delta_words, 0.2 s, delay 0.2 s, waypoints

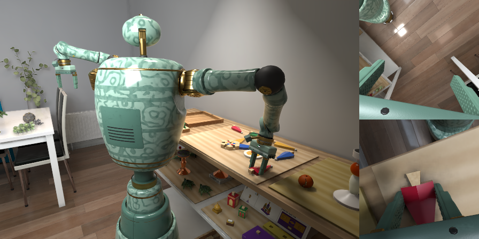R 338 486 868, -22 97 -10, -43 0 90, 49. L -670 173 1310, 0 100 0, -94 0 33, 110. Base. Camera 1372, 0 28 96, 100 0 0

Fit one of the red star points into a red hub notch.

R left 1 up 38 away 3 tipaway 0 close 11 L right 0 B500500500
